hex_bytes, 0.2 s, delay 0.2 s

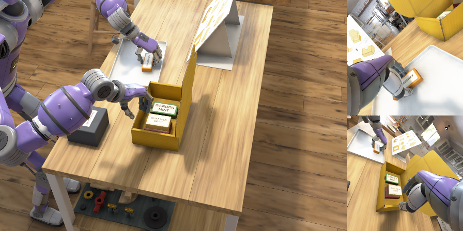R -108 927 900, 16 99 -3, 67 -9 74, 29, tips 15 25 125, 21 69 125, 4 69 126, -12 69 122. L -94 1063 1316, 2 99 10, -98 0 19, 35, tips 16 -21 124, 20 -71 125, 4 -70 125, -12 -69 121. Base. Camera 1088, 1 72 69, 100 -1 0

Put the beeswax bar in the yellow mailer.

800800800800800800B3880080080080080080080080080080080080082D7886C68248008F6CAC800800800800800800800800800800800800800800800
